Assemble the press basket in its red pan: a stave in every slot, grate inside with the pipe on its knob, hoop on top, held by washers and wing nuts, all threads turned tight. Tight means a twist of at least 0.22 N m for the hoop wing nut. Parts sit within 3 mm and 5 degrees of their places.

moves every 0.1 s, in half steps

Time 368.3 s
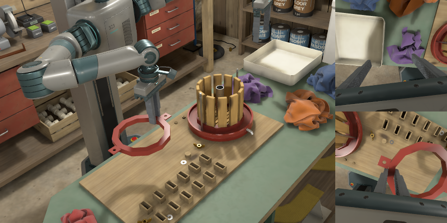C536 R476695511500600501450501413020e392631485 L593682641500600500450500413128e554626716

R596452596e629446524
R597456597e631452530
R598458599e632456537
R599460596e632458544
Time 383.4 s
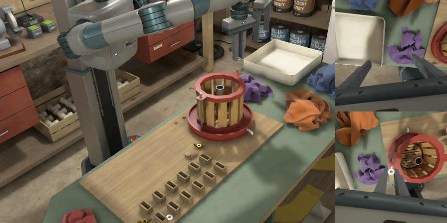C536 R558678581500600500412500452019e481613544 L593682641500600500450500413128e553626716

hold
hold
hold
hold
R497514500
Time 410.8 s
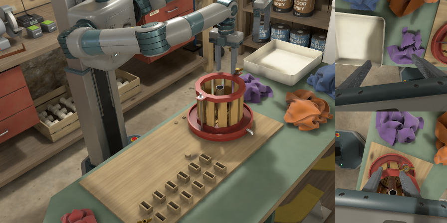C536 R546692584500600500583500445054e477626531 L593682641500600500450500413128e553626716

R524498567
R545498547
R562498516
R555498480
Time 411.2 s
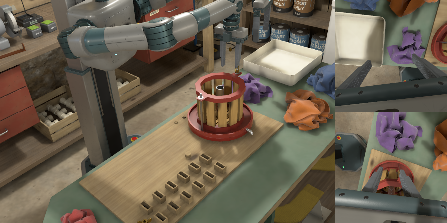C536 R553692591499600500583501445053e483627540 L593682641500600500450500413128e553626716

R530498450
R498498434
R473498430
R452498449
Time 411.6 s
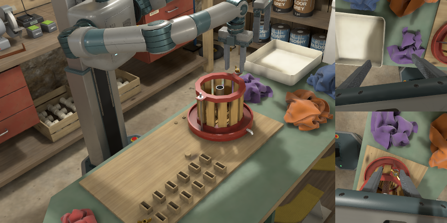C536 R554692582500600501584500445054e482628537 L593682641500600500450500413128e553626716

R435498476
R439498515
R460498547
R489498566
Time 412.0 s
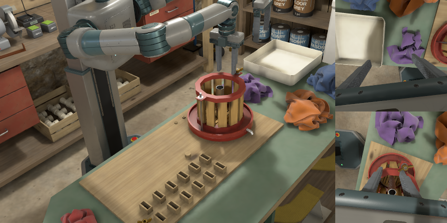C536 R546692583500600500583500445054e478627531 L593682641500600500450500413128e553626716

R515498571
R539498553
R557498527
R557498490
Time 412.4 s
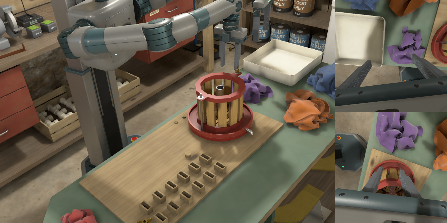C536 R552692591499600500583501445053e483627539 L593682641500600500450500413128e553626716

R537498455
R510498436
R483498430
R458498439
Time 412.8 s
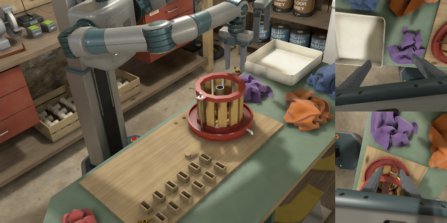C536 R554692582500600500584501445054e482628538 L593682641500600500450500413128e553626716

R436498470e462488446
R436496505e475488466
R453496540
R478498561
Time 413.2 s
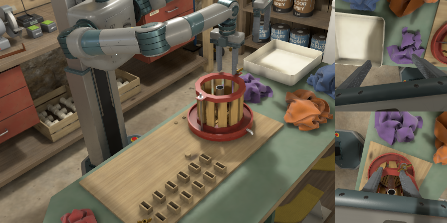C536 R547692581501600500583500445054e477626531 L593682641500600500450500413128e553626716

R504498569
R531498559
R555498531
R558498497
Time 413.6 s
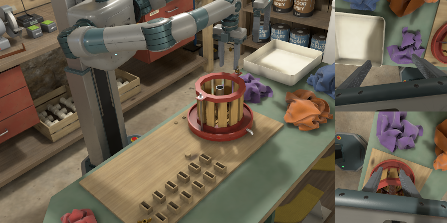C536 R551692591499600500583500445054e482626539 L593682641500600500450500413128e553626716

R545498464
R519498441
R492498432
R464500437
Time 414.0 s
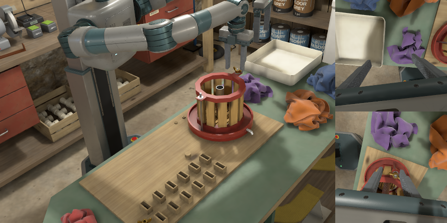C536 R555692583500600501584501445054e483628539 L593682641500600500450500413128e553626716

R441498461
R435498493
R445496530
R469496555
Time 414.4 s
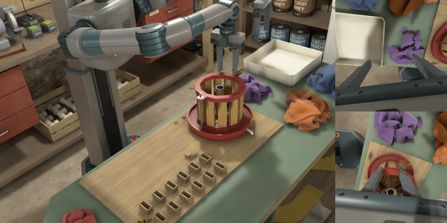C536 R546692582500600500583500445054e478627531 L593682641500600500450500413128e554626716

R496498568
R525498561
R551498539
R558498507
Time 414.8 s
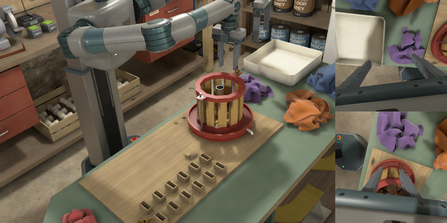C536 R551692591499600500583500445054e482627538 L593682641500600500450500413128e553626716

R551498472
R535498447
R524498438
R511498447
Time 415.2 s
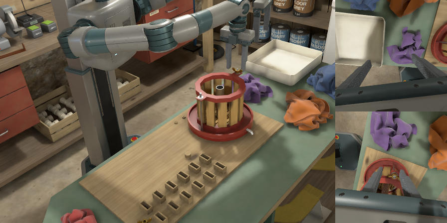C536 R557692584499600500584501445054e484628540 L593682641500600500450500413128e553626716

R504498465
hold
hold
hold
R496478501
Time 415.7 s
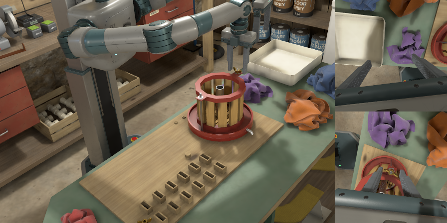C536 R557692581500600500583500445054e483628539 L593682641500600500450500413128e553626716

R494458499
R490442490
R481438477500502500500
R464448447500504500500
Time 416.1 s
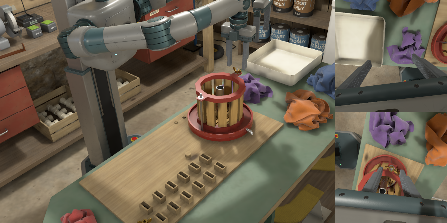C536 R557685580500600500583500445054e482624538 L593682641500600500450500413128e554626716

R448460419500506500500
R433478396500506500500e436486413
R424488384500506500500
R421496380500506500500
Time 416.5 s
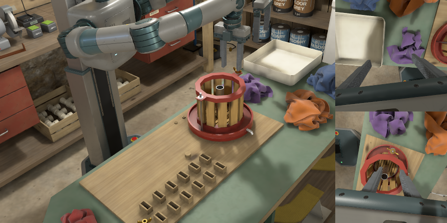C536 R548680565500600500582500442054e472621526 L593682641500600500450500413128e554626716

R421500380500508500500
R421506380500508500500
R421510380501508502500
R421516380501506502500
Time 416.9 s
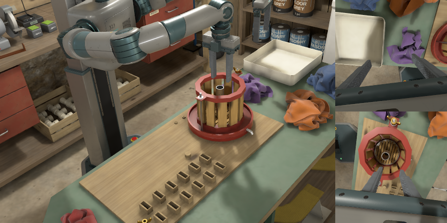C536 R536681546501600500579499439054e458622511 L593682641500600500450500413128e553626716

R421520380501506502500
R421526380498506501500e412522435
R422530381498508501500e412522441
R423532383498508501500
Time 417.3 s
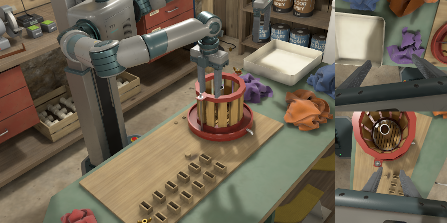C536 R523685527500600500577500436054e442626499 L593682641500600500450500413128e553626716

R423536383500508500500
R424538384500506500500
R424542384500506500500
R425542386500506500500
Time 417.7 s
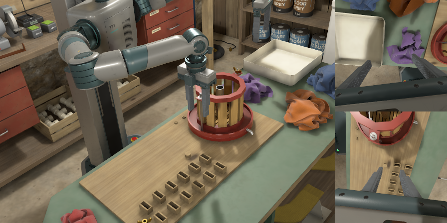C536 R511691508501600500574500433054e427631491 L593682641500600500450500413128e553626716

R424544384500508500500
R425544386498508501500e427530475
R425544386498508501500e430526480
R425544386498506501500e435524483
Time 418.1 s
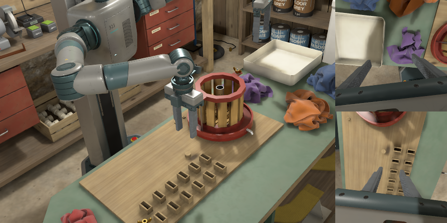C536 R500699490500600500572500430054e414636486 L593682641500600500450500413128e553626716

R425544386500506500500e439526485
R425542386500506500500e439526488
R425544386500508500500
R425544386
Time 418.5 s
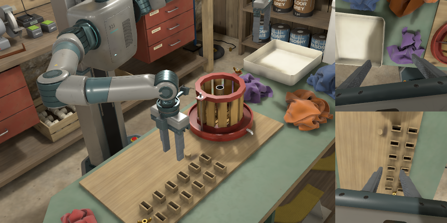C536 R488706471500600501569500428054e403640484 L593681641500600500450500413128e554626716

R425544386497508500500
R425544386497506500500
R425544386497508500500
R427546388498506501500
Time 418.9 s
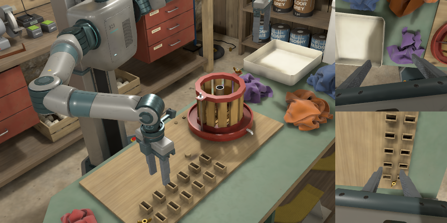C536 R476713452500600501566500425054e396644483 L593682641500600500450500413128e554626716

R430552392498508501500
R437564405
R447576422497506500500
R465576449497504500500e512528499
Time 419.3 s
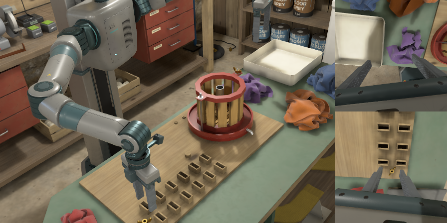C536 R466723436500600501564501423054e395649483 L593682641500600500450500413128e554626716

R481568474
R491544492
hold
hold
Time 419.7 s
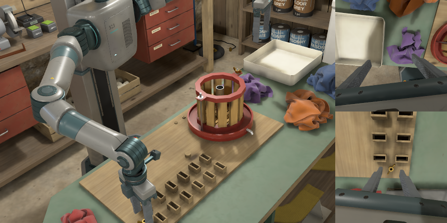C536 R464733432500600500563500422054e395652483 L593682640500600500450500413128e554626716

R500498503500502500500
R500498503
hold
hold
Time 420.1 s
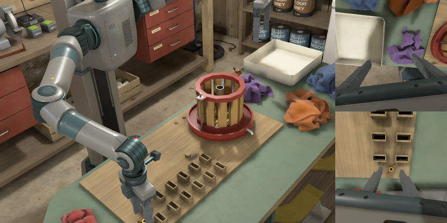C536 R464733432500600500562500422054e396652483 L593682640500600500450500413128e554626716

R500510503500508500482
R501524504500514500500
R501532504
R501532504
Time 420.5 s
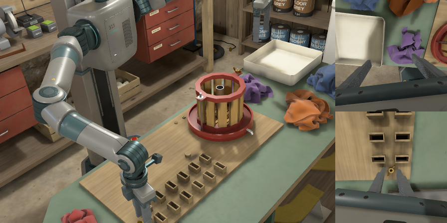C536 R464736433500600500558500418036e396653483 L593681641500600500450500413128e554626716

R500524503
R500514503499502498500
hold
hold
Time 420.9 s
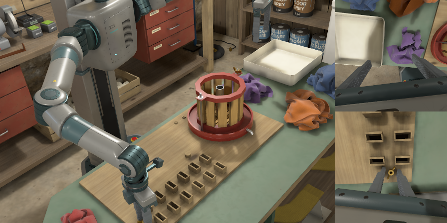C536 R464739433500600500557500418036e396655483 L593682640500600500450500413128e554626716

R498498501
hold
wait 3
R501496504
hold
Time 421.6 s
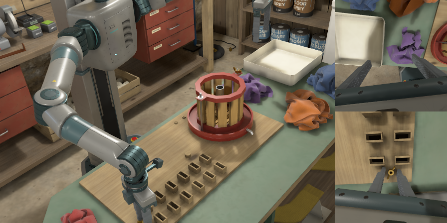C536 R464740433500600500556500417036e396655483 L593682641500600500450500413128e554626716

hold
hold
hold
R498498504500500500464
hold
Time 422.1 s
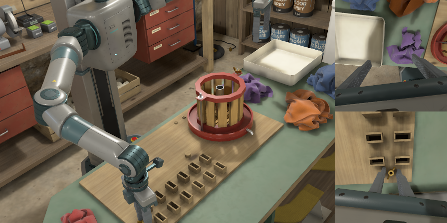C536 R464740433500600500557500417019e396655483 L593682641500600500450500413128e554626716

hold
hold
R500494503
R500486503
R500476503
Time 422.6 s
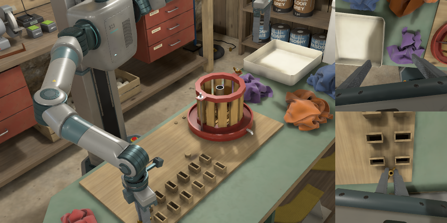C536 R464739433500600500556500417016e396655483 L593682640500600500450500413128e554626716

R498466501
R498468501
R498476501
hold
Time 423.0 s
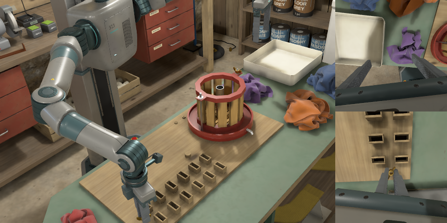C536 R464735433500600500556500417016e395653483 L593681641500600500450500413128e554626716

hold
hold
R502480509500496500500
R506464518500492500500
R518446541500480500500
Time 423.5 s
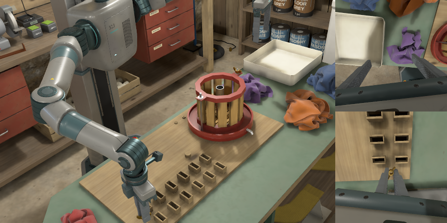C536 R464733434500600500558500418016e395652483 L593682640500600500450500413128e554626716

R530440567500468500500
R543436595500458500500
R551434612500452500500e507470500
R556434620501448502500
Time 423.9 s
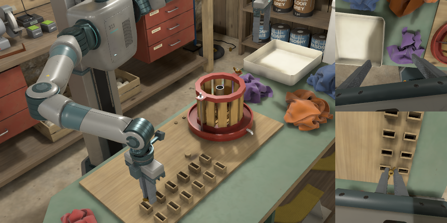C536 R470723446501600499573499431016e393648483 L593681641500600500450500413128e554626716

R558434622501446502500
R557436624501446502500
R557436624503448500500
R556434623502448499500
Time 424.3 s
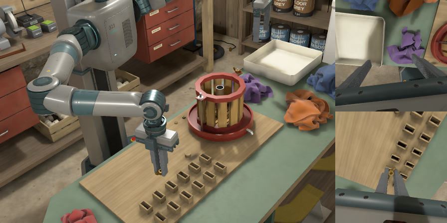C536 R480713465500600499590500456016e396644483 L593682641500600500450500413128e554626716

R556434623502448499500e552468506
R556436623500446500500
R558436622501446502500
R558436622501446502500
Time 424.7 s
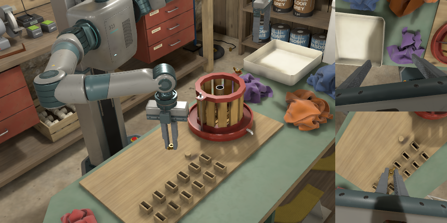C536 R489703484500600499599500484016e403639484 L593682641500600500450500413128e554626716

R556436623501448502500
R556434623502448499500
R556436623502448499500e583460525
R556436623502446499500
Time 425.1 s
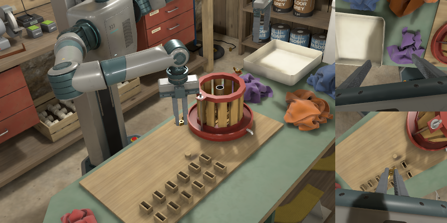C536 R499693504500600500599500513016e415634487 L593682641500600500450500413128e554626716

R555436621500446500500
R555436621500446500500
R556438620500448500500
R554440617500450500500
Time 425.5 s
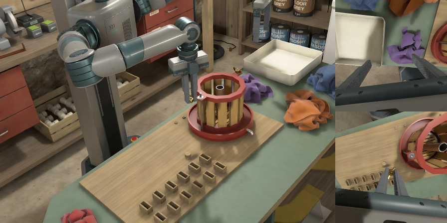C536 R508683523500600500591500542016e429627492 L593682641500600500450500413128e553626716

R550448608500454500500
R539466586500464500500
R528484564502474499500e550486530
R515496536502484499500
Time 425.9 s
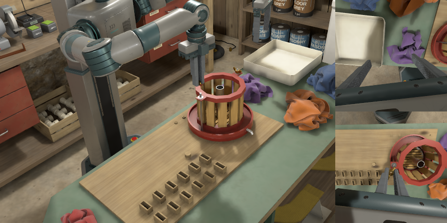C536 R515677538500600499579501561016e441623499 L593682641500600500450500413128e553626716

hold
hold
hold
hold
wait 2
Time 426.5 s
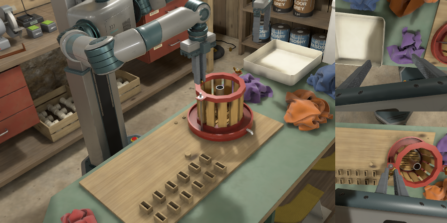C536 R516677540500600500577500564016e442622500 L593682641500600500450500413128e553626716

hold
R496500498
hold
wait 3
R497516500
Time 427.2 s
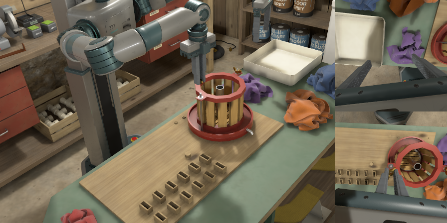C536 R516677540500600500577500564016e442623500 L593682641500600500450500413128e553626716

R497536500
R496552498
R497554500
R497542500
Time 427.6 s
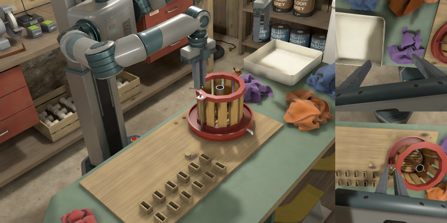C536 R516684539500600500577500564016e442626499 L593682641500600500450500413128e553626716

R497528500
R497514500
hold
hold
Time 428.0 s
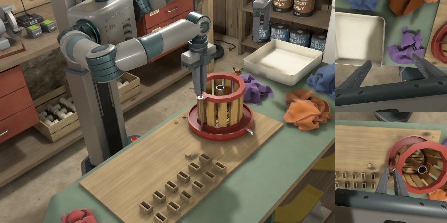C536 R516688539500600500577500564016e442629498 L593682641500600500450500413128e553626716

hold
R498502501
R498506501
R498510501
R497512500
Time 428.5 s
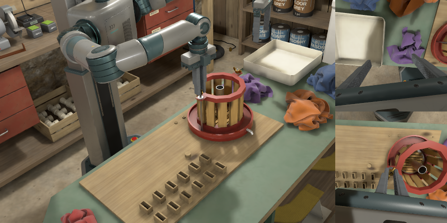C536 R516689539500600500577500564016e442629498 L593682641500600500450500413128e553626716

R497514500
R497516500
R497512500
hold
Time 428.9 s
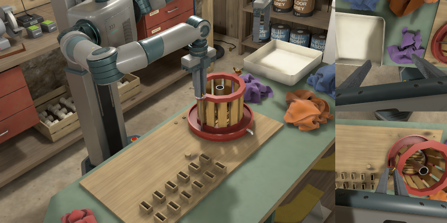C536 R516691539500600500577500564016e442631498 L593682641500600500450500413128e553626716

R497502500
hold
hold
R497500500500500500538
hold
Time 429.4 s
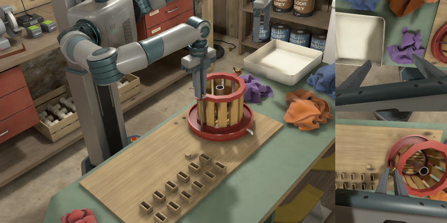C536 R516692540500600500577500564018e442631498 L593682641500600500450500413128e553626716

hold
hold
R493498498
R483500490
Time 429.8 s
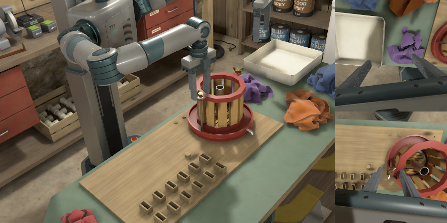C536 R516692539500600500577500564054e442631498 L593682641500600500450500413128e553626716

R487500475
R499500456
R498498444
R478498439
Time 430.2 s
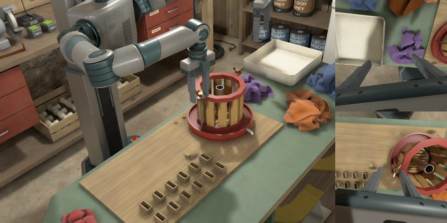C536 R516692534500600500577500564054e439632496 L593682641500600500450500413128e553626716

R453498457e453500477
R436498490
R436498525
R448498554
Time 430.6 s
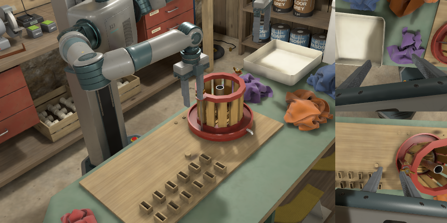C536 R508692530501600500577499563054e431632492 L593682641500600500450500413128e553626716

R473498565
R513498565
R544498542
R559500509
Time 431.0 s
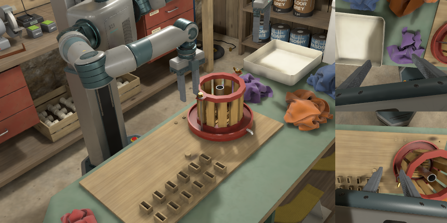C536 R507692539500600500577500563053e435631494 L593681641500600500450500413128e554626716

R557498476
R547498445
R518498434
R481500437e465502483
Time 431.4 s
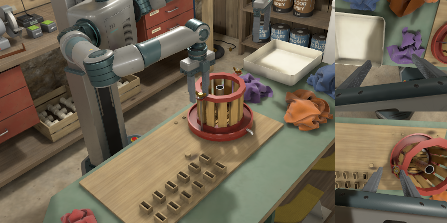C536 R515692534500600500577500564054e439632496 L593682641500600500450500413128e554626716

R450498460
R435498493
R437498529
R448498558
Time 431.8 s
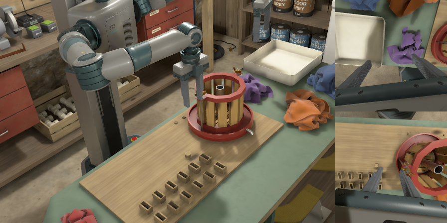C536 R509692529501600500577499563054e431632492 L593682641500600500450500413128e553626716

R480498567
R518498564
R547498537
R558498504
